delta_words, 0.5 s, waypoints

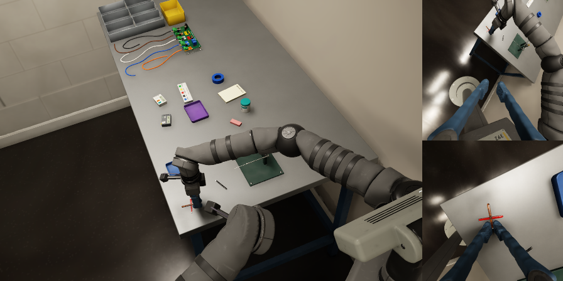R -182 1275 830, 0 100 0, -10 0 99, 4. L 6 909 504, 2 88 47, 67 -37 65, 20. Camera 1288, -8 75 66, 99 10 0

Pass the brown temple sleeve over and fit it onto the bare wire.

R right 42 up 76 away 17 tipnear 4 ccw 9 tipleft 10 close 4 L left 86 down 110 away 136 tipaway 24 ccw 9 tipright 9
